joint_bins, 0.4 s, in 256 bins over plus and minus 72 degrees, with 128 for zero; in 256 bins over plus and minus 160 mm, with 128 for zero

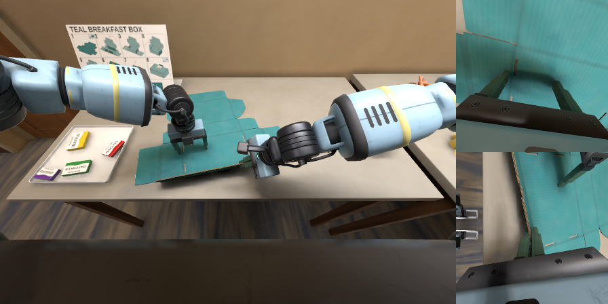R joints 135 33 -124 124 -119 37 -2, 449 -51 55, 27 44 -86, 90 20 39, 3. L joints 130 23 -123 90 -78 62 73, 540 135 15, -1 0 -100, 22 -98 0, 90. Torso joints 370. Base. Head 0 55. Camera 197 0 481, 57 0 -82, 0 -100 0

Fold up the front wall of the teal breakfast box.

126 122 135 104 194 138 78 0 128 128 128 128 128 128 128 208 129 128 128 128 128 128
